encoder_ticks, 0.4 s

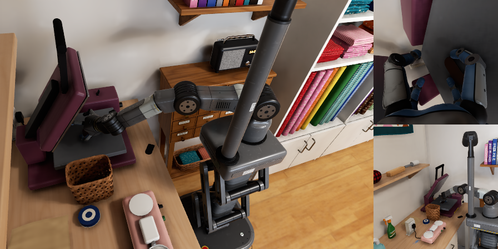R joints -74 80 44 -76 33 -37, 316 610 136, 67 46 -58, -74 35 -58, 75, tips 0 -45 123, 44 0 123, 0 44 123, -44 0 123. Torso joints 342. Camera -476 576 925, 61 -35 -71, -39 -91 12
1203,2954,2545,1188,2419,1632,75,0,-45,123,44,0,123,0,44,123,-44,0,123,342

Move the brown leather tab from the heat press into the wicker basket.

1196,2947,2540,1289,2492,1602,75,0,-46,123,44,0,123,0,44,123,-44,0,123,342
